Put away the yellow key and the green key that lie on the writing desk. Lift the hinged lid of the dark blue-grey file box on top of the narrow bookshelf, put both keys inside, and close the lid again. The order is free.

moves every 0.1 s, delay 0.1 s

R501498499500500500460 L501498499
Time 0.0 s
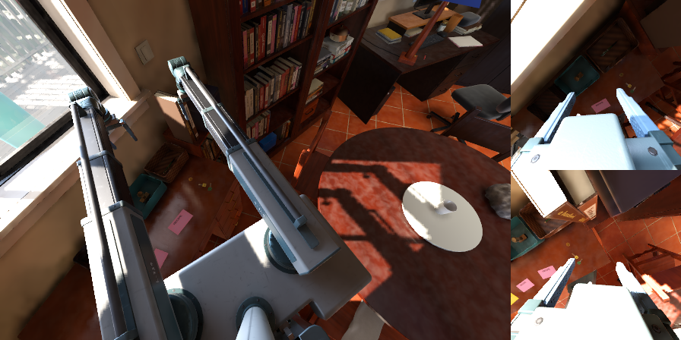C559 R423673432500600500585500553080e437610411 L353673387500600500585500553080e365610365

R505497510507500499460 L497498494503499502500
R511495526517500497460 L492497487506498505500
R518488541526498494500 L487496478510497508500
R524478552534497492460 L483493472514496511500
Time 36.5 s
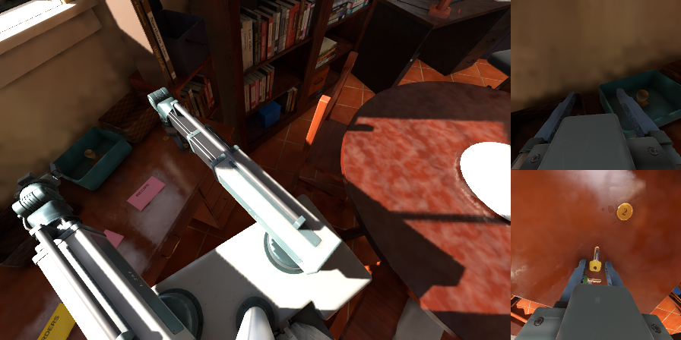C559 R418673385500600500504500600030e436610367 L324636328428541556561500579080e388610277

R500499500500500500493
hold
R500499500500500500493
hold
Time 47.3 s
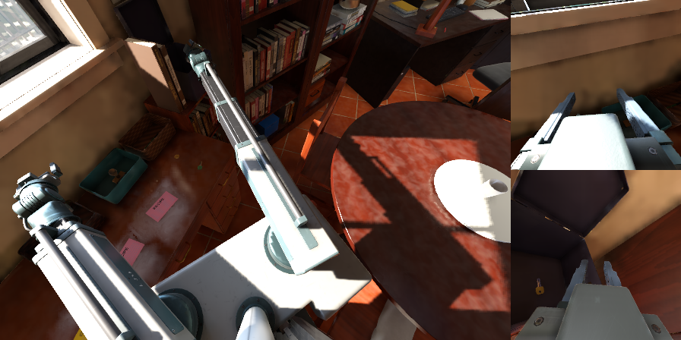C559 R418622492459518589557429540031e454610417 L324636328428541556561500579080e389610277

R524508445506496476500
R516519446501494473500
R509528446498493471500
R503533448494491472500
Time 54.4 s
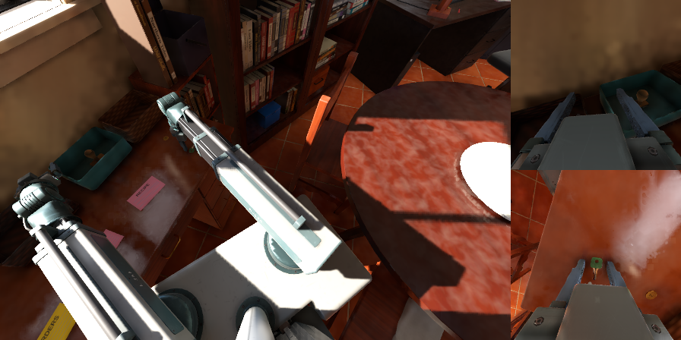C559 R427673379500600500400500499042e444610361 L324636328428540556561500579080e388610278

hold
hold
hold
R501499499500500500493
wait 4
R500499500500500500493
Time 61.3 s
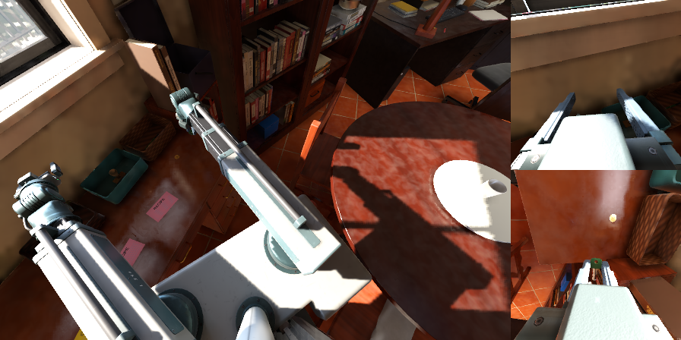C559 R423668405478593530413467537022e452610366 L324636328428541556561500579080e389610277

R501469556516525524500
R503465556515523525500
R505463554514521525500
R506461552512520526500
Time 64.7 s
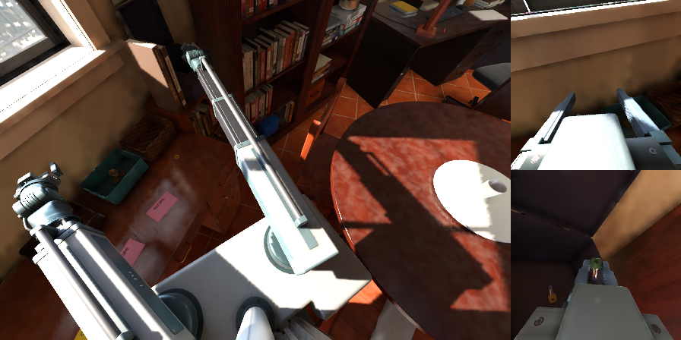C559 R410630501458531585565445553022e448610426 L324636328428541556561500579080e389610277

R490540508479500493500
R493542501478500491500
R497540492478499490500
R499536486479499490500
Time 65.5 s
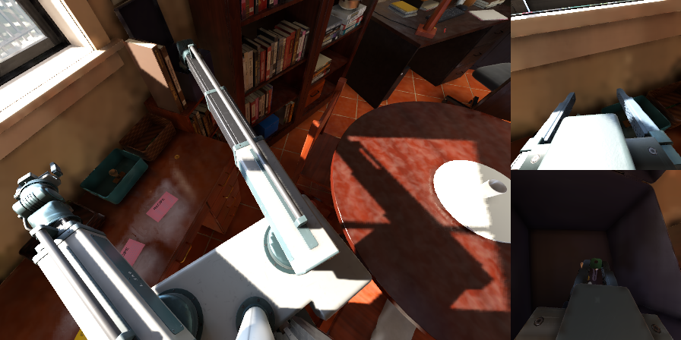C559 R405660499471579553555469577022e436610444 L324636328428541556561500579080e389610277

R502507489493500497500
R501504492495499497510
R501502496497499498509
R501499498499500500500
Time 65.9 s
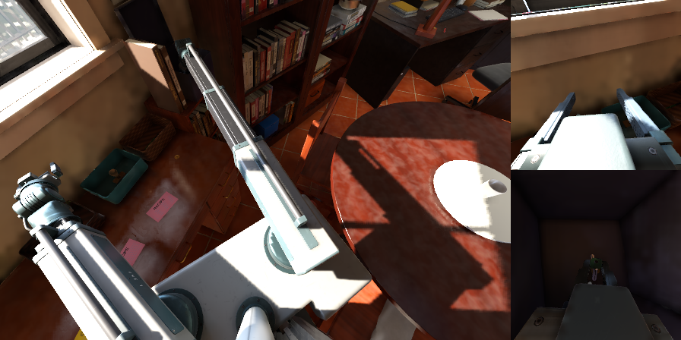C559 R405665495475587543554475581022e434610446 L324636328428541556561500579080e389610277

hold
hold
hold
hold
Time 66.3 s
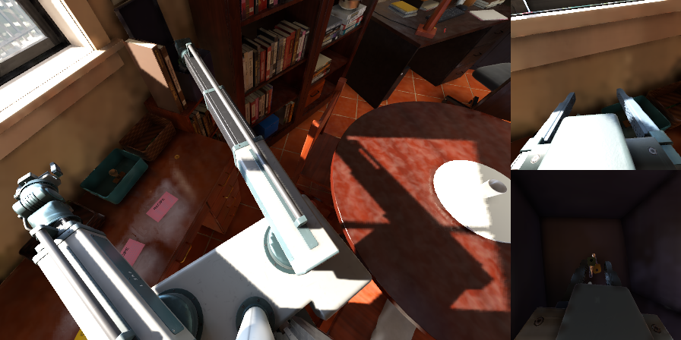C559 R406665494475587542554476581032e434610446 L324636328428541556561500579080e389610277

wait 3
L500498499
R500493500e499495501 L500493499e499495500
R500485500e499487501 L501486499e500487500
R501477499e500481500 L501477499e500481500
R501472499e501478498 L501472499e501478500
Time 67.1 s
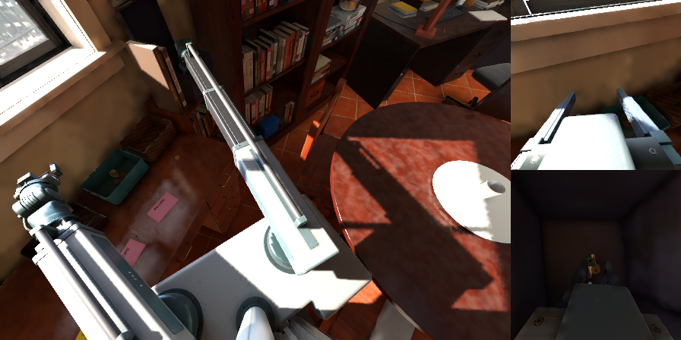C559 R405665495475587543554476581031e434610446 L324636328428541556561500579080e389610277

R501469499e501477497 L501470499e501477499
R501470499e501478497 L501471499e501478499
R501472499e500478500 L500474499e500478500
R500479500e497479505 L500481499e498479501
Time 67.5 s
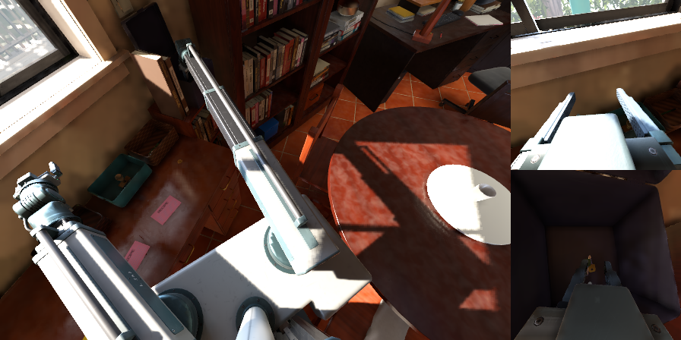C559 R406665495474586544554475581031e434610445 L324635328427539557561500579080e389610277

Re497488504
hold
hold
R511491508509502497500 L501498499
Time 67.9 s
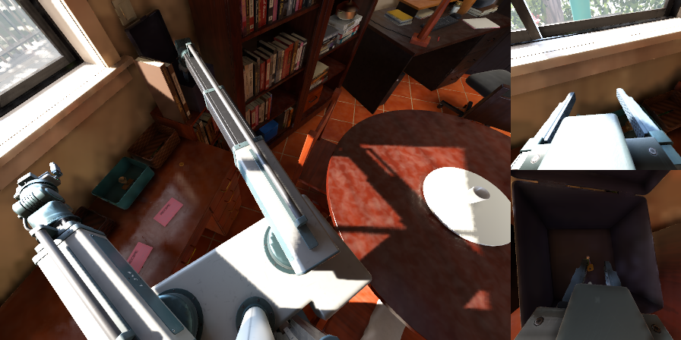C559 R405665495475587542554476581031e434610446 L324636328428541556561500579080e389610277

R522480517518503494500
R530468523526503491500
R532457526532502488500
R524447524534498487500
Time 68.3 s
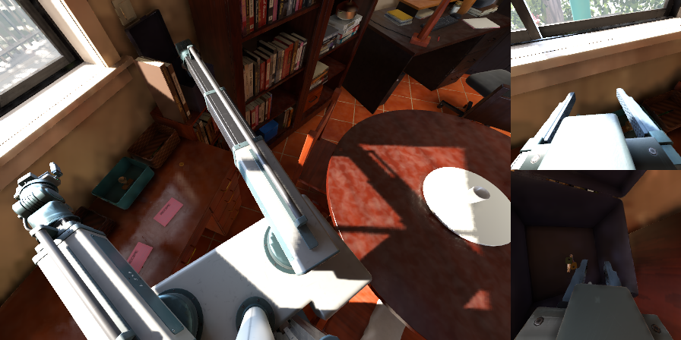C559 R413659501483577562553454571031e436610441 L324636328428541556561500579080e389610277

R511440519535494487497
R494438511534490489500
R478439504531485493500
R465443498528481498500
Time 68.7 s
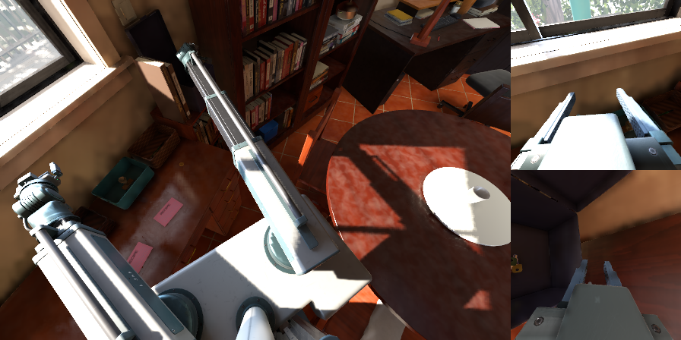C559 R418636510488541590538418542031e439610431 L324636328428541556561500579080e389610277

R457447493524478503500
R454451488522476506500
R455451485521475507500
R456451481522473506500
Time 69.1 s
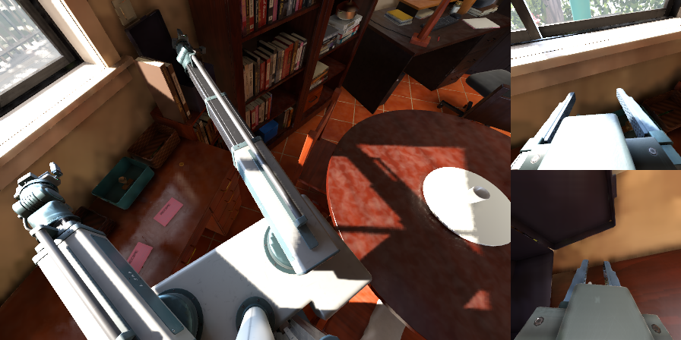C559 R401615508459507591530407520028e440610429 L324636328428541556561500579080e389610277

R457456476523472503500
R457471468521472496500
R457488462519472490500
R465503465513478488500
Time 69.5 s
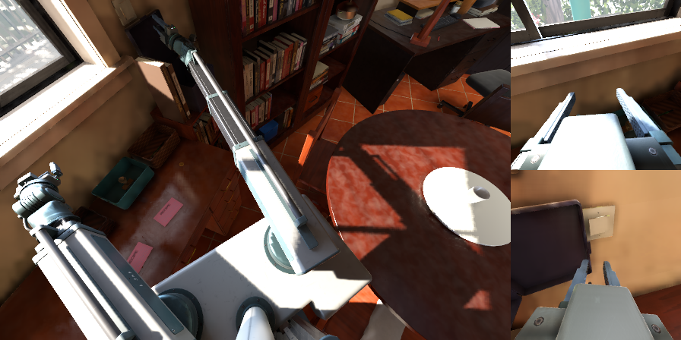C559 R383599498427481566528404503028e440610434 L324636328428541556561500579080e389610277

R476510474507485489500
R488507485503492493500
R496502495
hold
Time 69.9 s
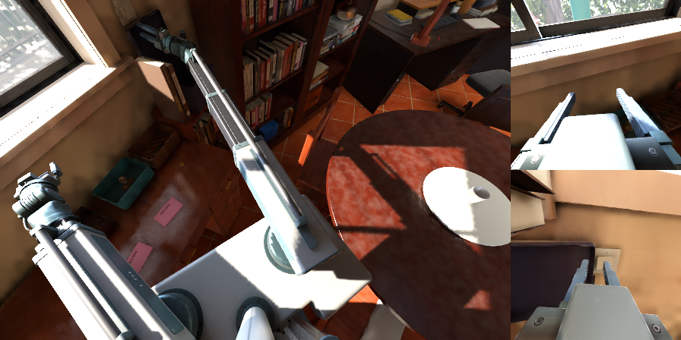C559 R371602486412486545513401495028e439610436 L324636328428541556561500579080e389610277

hold
hold
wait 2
R494498503
R486498508
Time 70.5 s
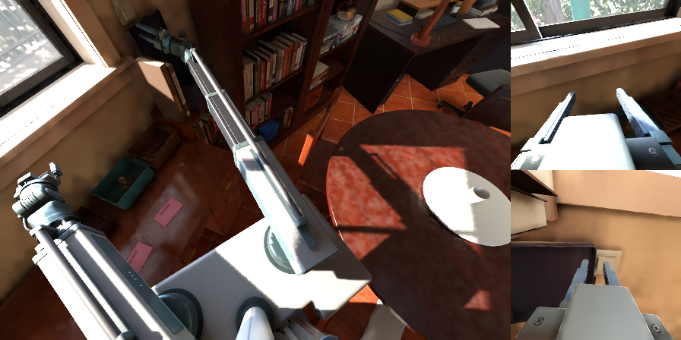C559 R371602487411486544513401495028e439610437 L324636328428541556561500579080e389610277

R480498511501500500500
R479497511
R483497508
R489497505
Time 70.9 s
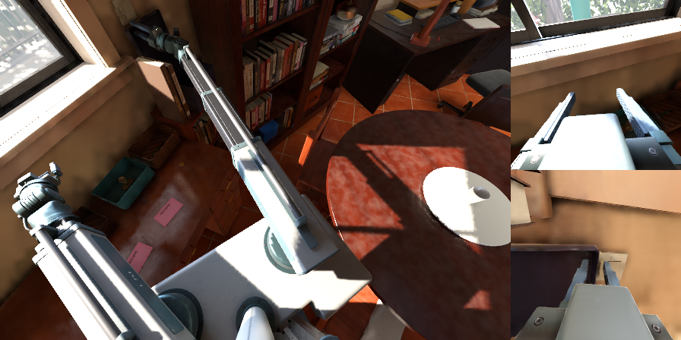C559 R362602491411486544513401494028e432610441 L324636328428541556561500579080e389610277

R496498502
R499498500
hold
R501497499500500501496
hold
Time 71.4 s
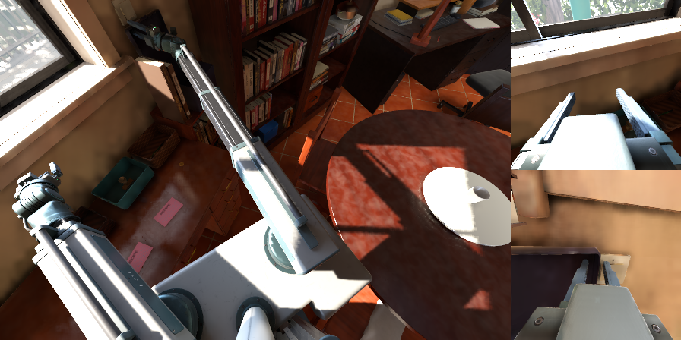C559 R360602492411486544513401494028e429610443 L324636328428541556561500579080e389610277

R501498499500500500500
hold
R501498499500500500496
hold
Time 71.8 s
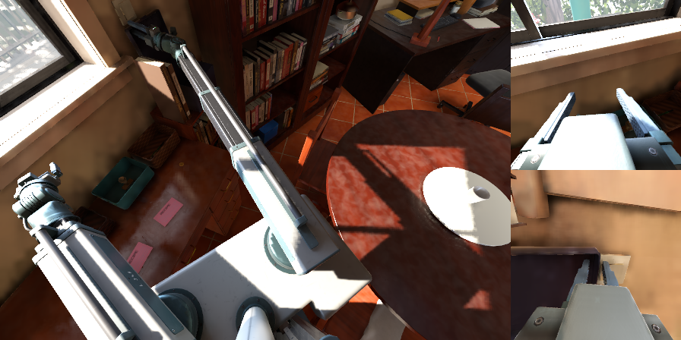C559 R360602492411486544513401495020e429610443 L324636328428541556561500579080e389610277

R501498499500500500496
hold
R501498499500500500496
hold
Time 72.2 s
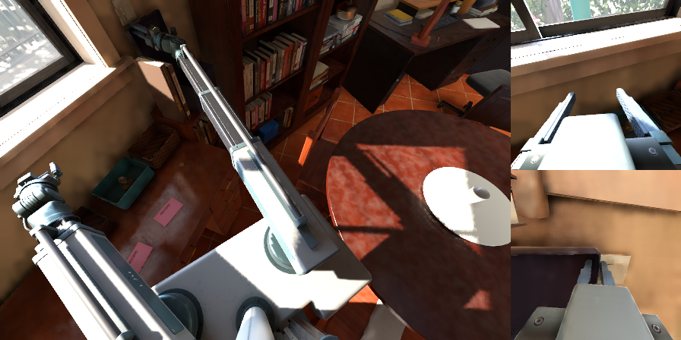C559 R360602492411486544513401495013e429610443 L324636328428541556561500579080e389610277

R501498499500500500497
hold
R501499499501500500497
hold
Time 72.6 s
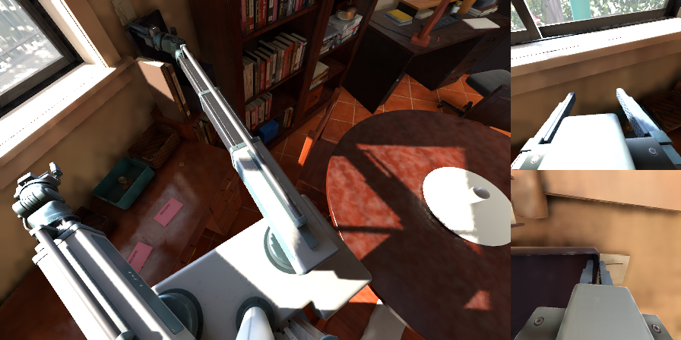C559 R360601493411486544514401495008e429610443 L324636328428541556561500579080e389610277

hold
hold
R501500499500500500497
hold
hold
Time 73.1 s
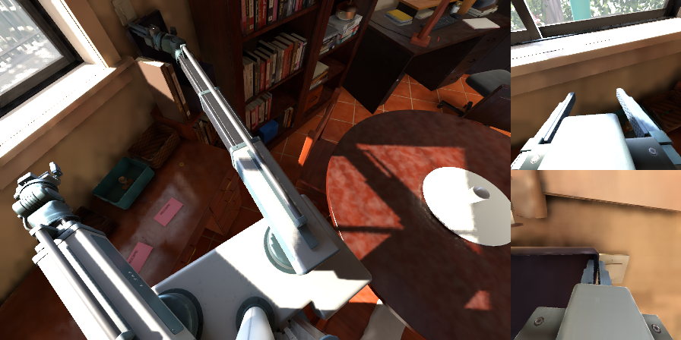C559 R360601493412486544514401495008e428610444 L324636328428541556561500579080e388610277

R507500497
R514500494
R521500491
R525501489
R526502489
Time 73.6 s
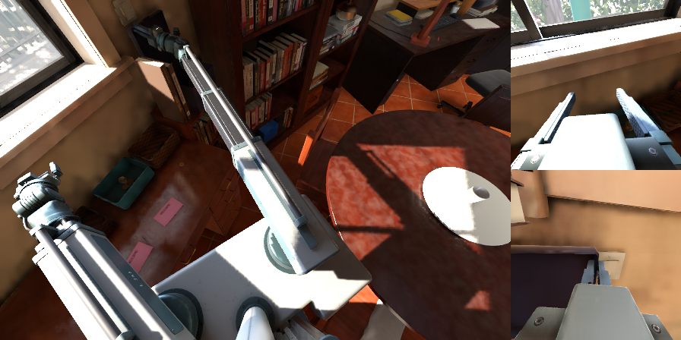C559 R365601491412485544514401495006e433610442 L324636328428541556561500579080e388610278

R525503489500500498506
R525505489500500498506
R524506489500500497506
R520506491500500497500
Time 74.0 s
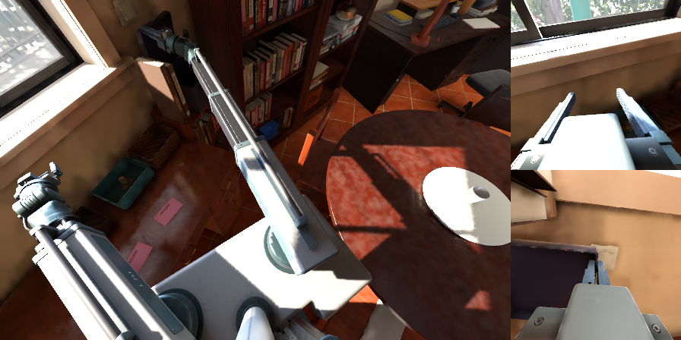C559 R376601486412485544514401495005e443610437 L324636328428541556561500579080e388610277

R515505493500500497539
R508504495
R503502497
hold
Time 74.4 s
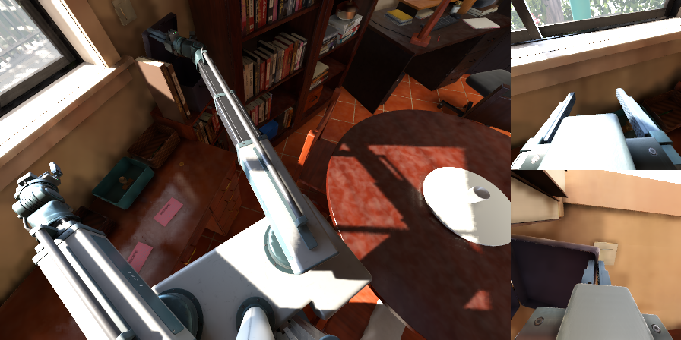C559 R383603484411488544512401496006e450610433 L324636328428541556561500579080e388610277

hold
hold
R503499498
R510500497500500499500
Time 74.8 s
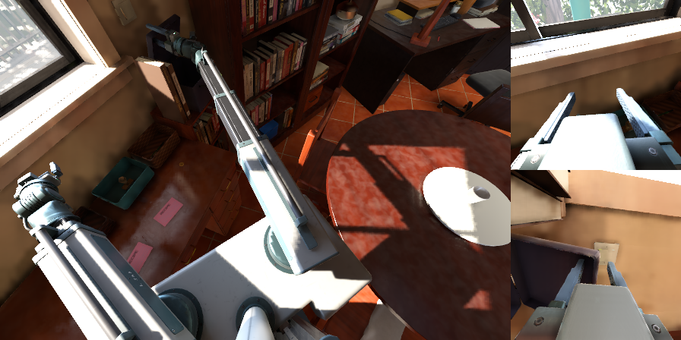C559 R383603483411489544510401495044e450610433 L324636328428541556561500579080e389610277

R518503494499500498500
R525509491498500496500
R529514489497500493500
R529520489496500491500
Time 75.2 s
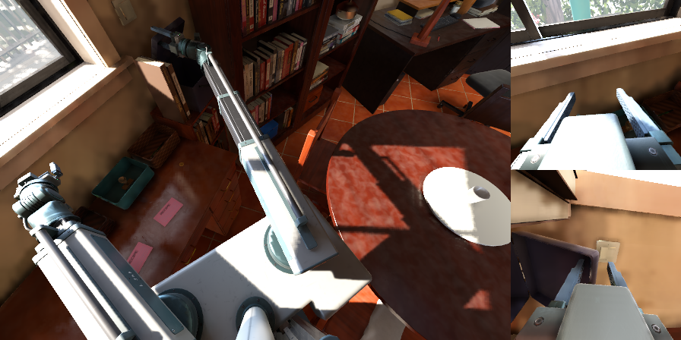C559 R389606481411492544507400497044e456610431 L324636328428541556561500579080e389610277

R525525489496500489500
R522529491495500487500
R519531492495500486500
R518532492494500485500
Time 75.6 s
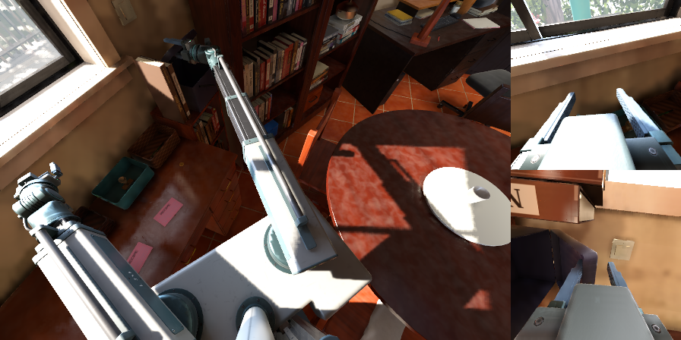C559 R400617477411509544491400503044e466610426 L324636328428541556561500579080e389610277

R516533493494500485500
R514533494494500485500
R511532495494500485500
R509530496494500485500
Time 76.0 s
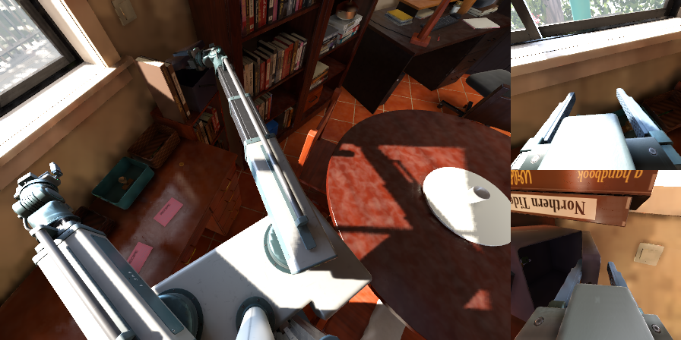C559 R407631475415532542470405511045e469610425 L324636328428541556561500579080e389610277

R507528497494500486500
R505525498494499487500
R504522498495499488500
R507514496497500492500
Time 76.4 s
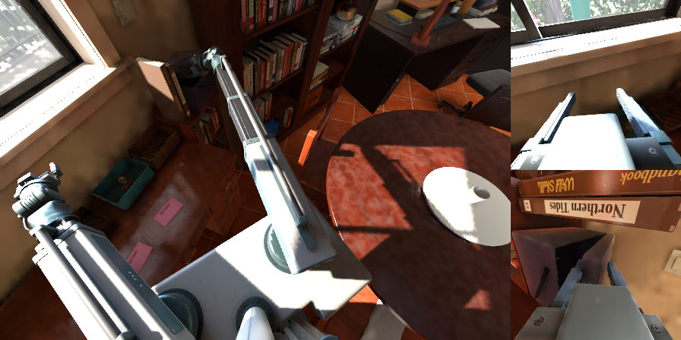C559 R410643474424552538451415519045e467610426 L324636328428541556561500579080e389610277

R511507493
R517502490
R521499489500500500500
R523495489501500502500
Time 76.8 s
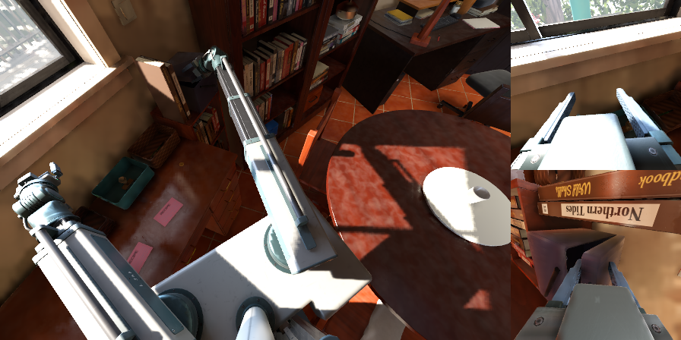C559 R414647472427557537446418521049e469610425 L324636328428541556561500579080e389610277

R522491489502500504506
R515483493504501508506
R503475498505501511500
R487477505504500510500
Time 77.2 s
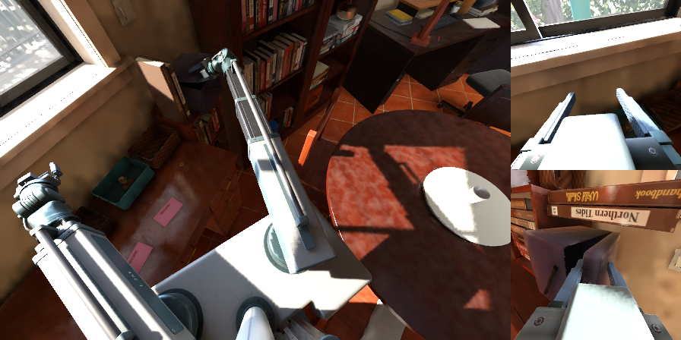C559 R422643468423551539452414519045e478610420 L324636328428541556561500579080e389610277

R476484510503500507500
R475493511
R482501508500500499500
R490506504499500497500
